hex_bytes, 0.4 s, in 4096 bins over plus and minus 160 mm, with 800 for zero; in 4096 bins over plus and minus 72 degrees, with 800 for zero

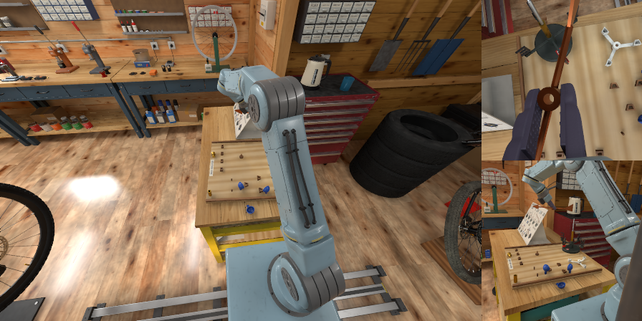R 86 392 627, 66 75 7, 11 -1 -99, 19. Base. Camera 709, 0 74 67, 100 0 0

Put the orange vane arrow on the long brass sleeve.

A5D662B6A61C7F6A27FF3800800800
